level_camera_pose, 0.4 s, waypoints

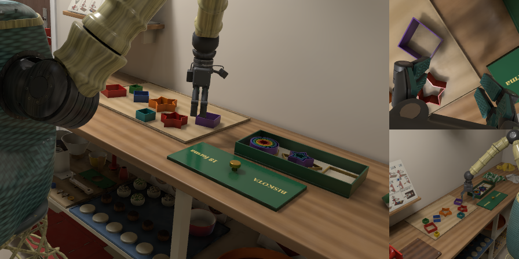R 56 444 1292, 1 100 0, -5 0 -100, 93. Base. Camera 533, 3 37 93, 100 -9 0
R514611573501600500495500400093 B500500500

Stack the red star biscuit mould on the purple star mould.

R494615586500600500495500400093
